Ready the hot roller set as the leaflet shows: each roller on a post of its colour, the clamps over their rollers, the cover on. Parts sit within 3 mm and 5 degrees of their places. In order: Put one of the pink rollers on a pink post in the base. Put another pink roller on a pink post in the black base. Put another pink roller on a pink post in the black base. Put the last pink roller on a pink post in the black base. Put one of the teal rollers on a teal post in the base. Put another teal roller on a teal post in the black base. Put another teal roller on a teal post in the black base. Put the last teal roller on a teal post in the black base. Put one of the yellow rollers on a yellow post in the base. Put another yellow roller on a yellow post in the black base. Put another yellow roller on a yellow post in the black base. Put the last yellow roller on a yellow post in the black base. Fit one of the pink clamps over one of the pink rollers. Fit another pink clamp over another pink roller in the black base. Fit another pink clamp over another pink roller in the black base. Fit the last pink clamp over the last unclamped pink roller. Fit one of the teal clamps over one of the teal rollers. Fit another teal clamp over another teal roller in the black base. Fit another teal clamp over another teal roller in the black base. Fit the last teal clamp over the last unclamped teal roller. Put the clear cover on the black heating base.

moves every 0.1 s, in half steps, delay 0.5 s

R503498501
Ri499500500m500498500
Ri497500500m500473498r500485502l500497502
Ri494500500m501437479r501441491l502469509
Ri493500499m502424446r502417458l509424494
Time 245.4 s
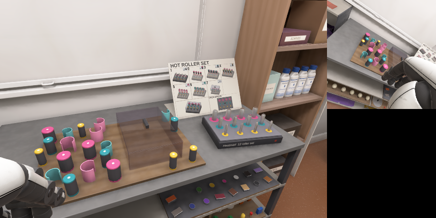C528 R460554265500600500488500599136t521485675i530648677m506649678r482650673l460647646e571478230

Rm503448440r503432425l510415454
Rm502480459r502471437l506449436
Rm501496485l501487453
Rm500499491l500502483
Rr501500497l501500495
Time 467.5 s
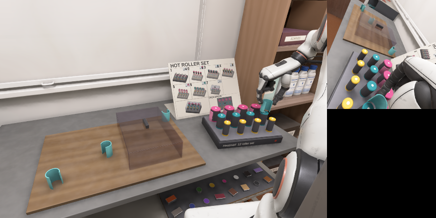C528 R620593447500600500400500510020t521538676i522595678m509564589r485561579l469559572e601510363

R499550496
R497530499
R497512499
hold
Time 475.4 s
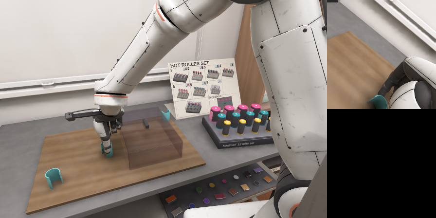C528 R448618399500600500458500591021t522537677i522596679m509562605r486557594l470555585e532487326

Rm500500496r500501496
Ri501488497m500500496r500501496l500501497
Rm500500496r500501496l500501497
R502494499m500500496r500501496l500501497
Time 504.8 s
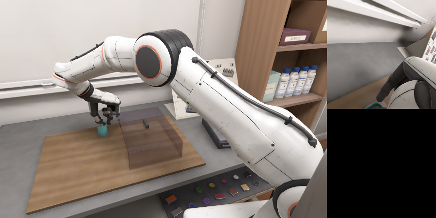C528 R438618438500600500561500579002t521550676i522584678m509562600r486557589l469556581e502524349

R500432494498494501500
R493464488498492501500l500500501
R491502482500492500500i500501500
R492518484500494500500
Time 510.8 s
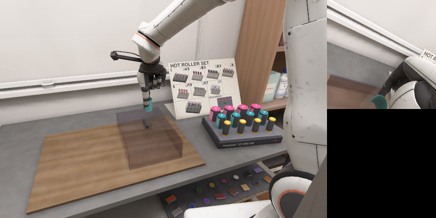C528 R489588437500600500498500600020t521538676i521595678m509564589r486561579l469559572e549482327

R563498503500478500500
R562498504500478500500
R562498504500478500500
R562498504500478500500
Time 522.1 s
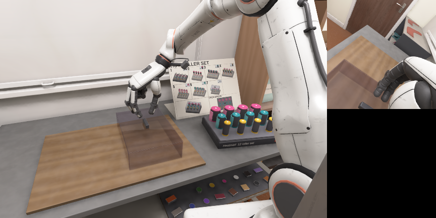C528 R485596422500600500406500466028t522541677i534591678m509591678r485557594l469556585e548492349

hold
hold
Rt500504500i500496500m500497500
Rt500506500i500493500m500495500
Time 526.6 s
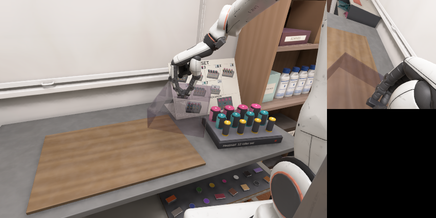C528 R525575429499600499408500538009t521551677i534580679m509582678r485561580l469559572e563480325

R583496515501540497500
R581496516501540497500t504516495
R581496516501540497500
R583496515501540497500
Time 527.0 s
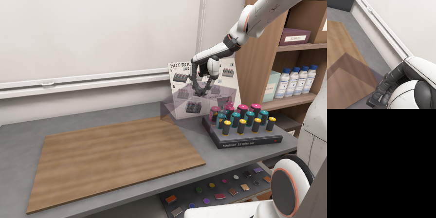C528 R543575433499600499423500564009t521551677i534580679m509582678r485561580l469559572e566478319

R585496514500538496500
R587496515500540496500
R588498517501534497500
R588498517501526497500
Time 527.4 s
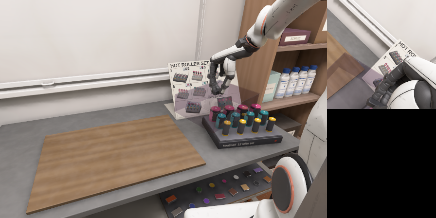C528 R561575436499600500447500585009t521551677i534580679m509582678r485561580l469559572e567478315

R572504515500516496500
R544510509
R523510504
hold
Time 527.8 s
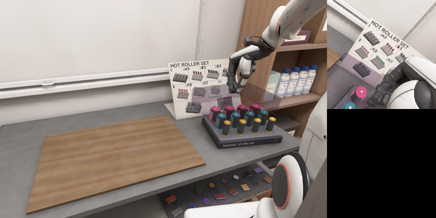C528 R580575439499600500475500597009t522551677i534580679m509582678r485561580l469559572e568478315

R500498500500500500500
R499496498500500500500
hold
hold
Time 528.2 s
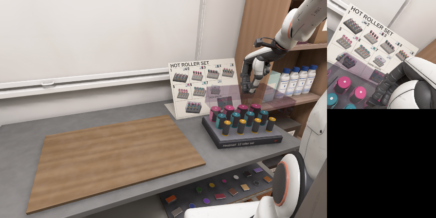C528 R594577442499600500484500599009t522550677i534580679m509582678r485561580l469559572e571479319

hold
R497498497
hold
hold
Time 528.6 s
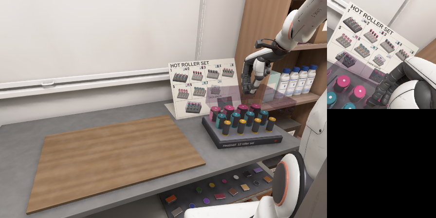C528 R594577442500600500484500599009t522550677i534580679m509582678r485561580l469559572e571479320

R499496498
hold
R499498498
R498504501500504500500
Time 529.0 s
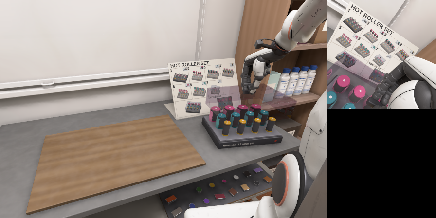C528 R594577442500600500484500599009t522550677i534580679m509582678r485561580l469559572e571479320

R497514503500508500500
R499526503500506500500
R500536500
R501546497
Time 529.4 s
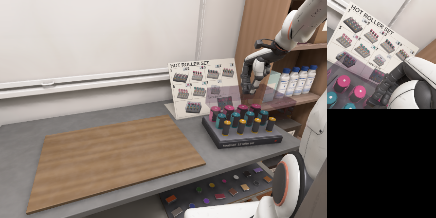C528 R594577442500600500484500599009t522550677i534580679m509582678r485561580l469559572e571479319

R500554496
R501544497
R499530498
R499514498
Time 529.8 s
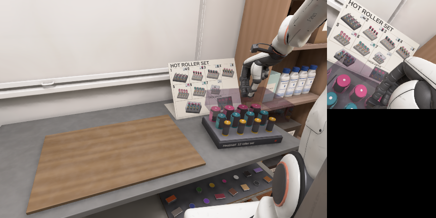C528 R593582443500600499488501599009t522550677i534580679m509582678r485561580l469559572e571479321

hold
hold
hold
R501498497
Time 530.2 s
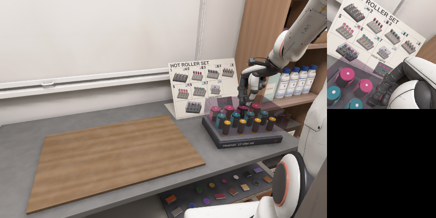C528 R594593443500600499488501599009t522551677i534580679m509582678r485561580l469559572e573480325

R501502497
R501506497
R501508497
R501508497
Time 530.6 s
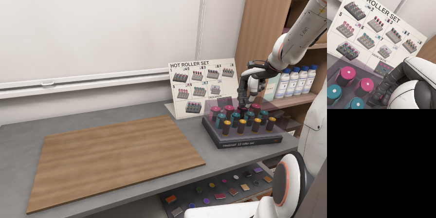C528 R593594443500600500488500599009t522551677i534580679m509582678r485561580l469559572e573480326

R499508496
R499508496
R499508498
R500506500
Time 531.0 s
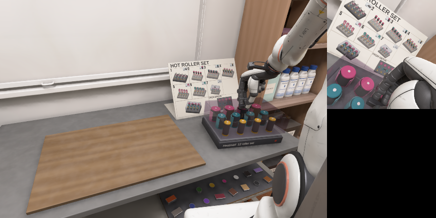C528 R594595443500600500488500599009t522551677i534580679m509582678r485561580l469559572e573481326

R499502498
hold
hold
R501498497t503515496m499494498
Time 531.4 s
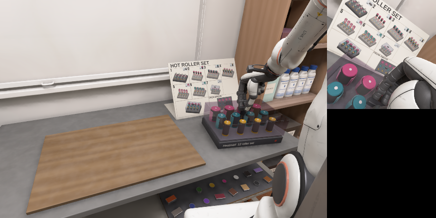C528 R594598443500600500488500599009t522550677i534580679m509582678r485561580l469559572e574481327

Rt501507498i499496499m500498499
Rt500499500i500501500m500501500
Ri500501500
Rt500498500i500501500m500501500
Rt500498500i500502500m500502500
Rt500496499i500503499m500504499
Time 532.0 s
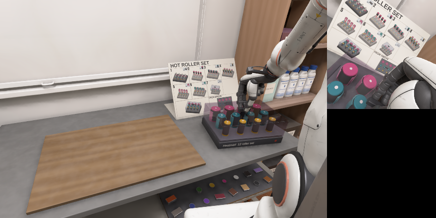C528 R594599443500600500488500599009t522550677i534580679m509582678r485561580l469559572e574481328

Rt500493500i500513500m500508500r500499502l501498505
Rt500495500i499508499m500506500r500497509l500498504
Rt500498500i499503499m500502500r500498506l501497508
Rl501499505
R499484498r500500503l501500504
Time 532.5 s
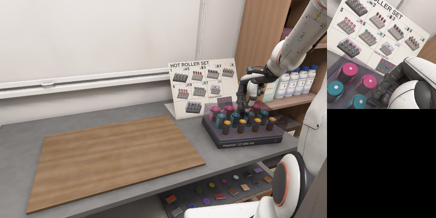C528 R594599443500600500488500599015t521548677i535583679m509585678r485561580l469559572e574481328

R499464498t500499500i500501500m500501500l501500502
R499430492t500493500i500506500m500507500r500500503l500500502
R497400480t500488500i500512500m500512500r500500503l500500502
R490400446t500485500i500514500m500514500r500500503l501500502
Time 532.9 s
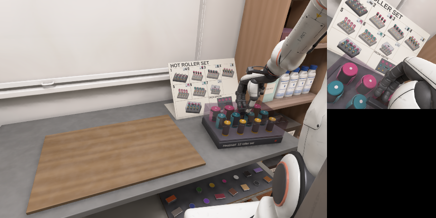C528 R594599443500600500488500599027t521543677i534591678m509591678r486558587l469556579e574481328

R482422408i500510500r500500503
R479452390r500499502l501499501
R481478396
R485500422
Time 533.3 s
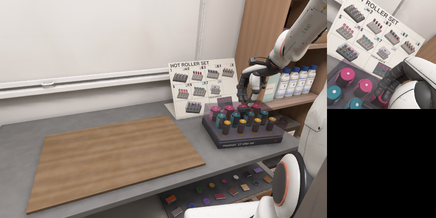C528 R593588442500600500488500599035t521539677i534595678m509595678r486558590l469556582e572480324

R490512452
R496514478
hold
R501500497
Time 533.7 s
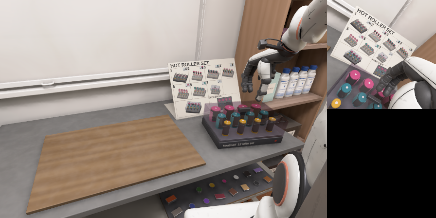C528 R590574423500600501488499599059t521526677i534607678m509607678r486557593l470556584e565477302

hold
hold
R500500500
hold
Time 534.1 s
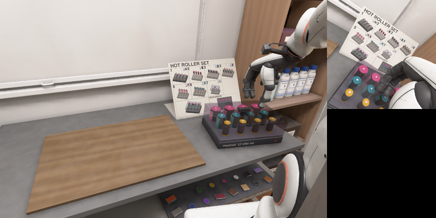C528 R588576414500600501488499599060t521526677i534607678m509607678r486557594l470555585e560478291

R501502502
hold
hold
hold
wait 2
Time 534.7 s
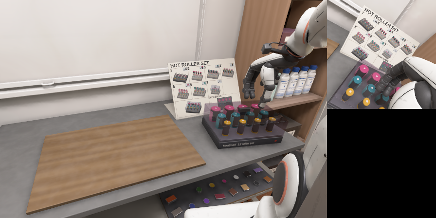C528 R588576414500600500488500599060t521526677i534607678m509607678r486557594l470555585e561478292

hold
hold
hold
hold
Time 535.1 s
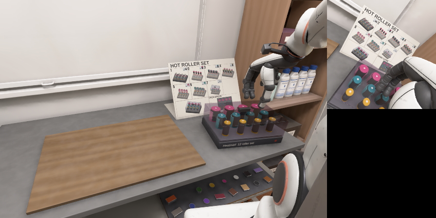C528 R588576414500600500488500599060t521526677i534607678m509607678r486557594l470555585e561478292

hold
hold
hold
hold
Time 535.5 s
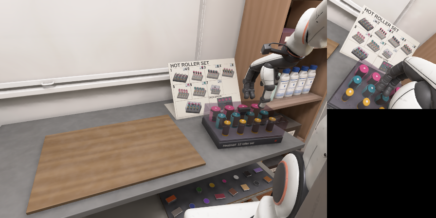C528 R588576414500600500488500599060t521526677i534607678m509607678r486557594l470555585e561478292

done
